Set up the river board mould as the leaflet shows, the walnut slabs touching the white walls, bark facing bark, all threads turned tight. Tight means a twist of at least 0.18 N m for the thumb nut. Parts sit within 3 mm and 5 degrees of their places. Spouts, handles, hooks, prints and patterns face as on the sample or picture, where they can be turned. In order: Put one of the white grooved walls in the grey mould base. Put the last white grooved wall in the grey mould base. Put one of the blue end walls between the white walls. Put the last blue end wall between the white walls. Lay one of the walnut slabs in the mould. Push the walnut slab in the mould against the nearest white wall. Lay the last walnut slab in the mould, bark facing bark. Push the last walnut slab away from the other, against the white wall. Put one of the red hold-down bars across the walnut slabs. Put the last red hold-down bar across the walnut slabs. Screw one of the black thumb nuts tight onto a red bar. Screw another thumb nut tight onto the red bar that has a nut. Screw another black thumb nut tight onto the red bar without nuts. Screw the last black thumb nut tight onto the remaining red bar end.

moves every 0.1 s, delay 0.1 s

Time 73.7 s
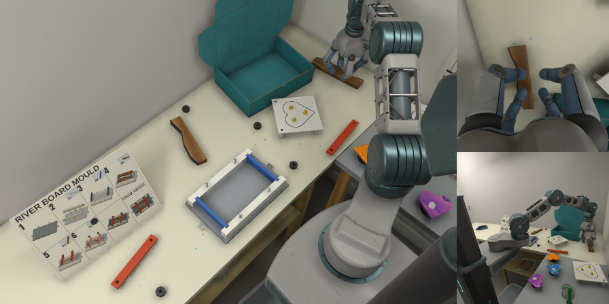C556 R597747498500600500400500500044t500469658i531500658m500531658r469500658e597659430

R495499510501498500500
R493500513501497500500
R491500515501496500500
R491500517501496500500
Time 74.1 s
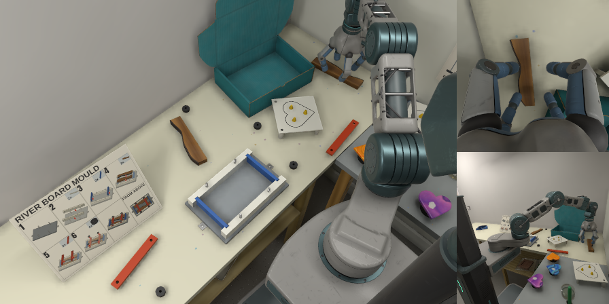C556 R596747501500600501400500498077t500452658i548500658m500548658r452500658e595662432

R491500518501497500500
R491500518501497500500
R492500516501497500500
R494500514501497500500
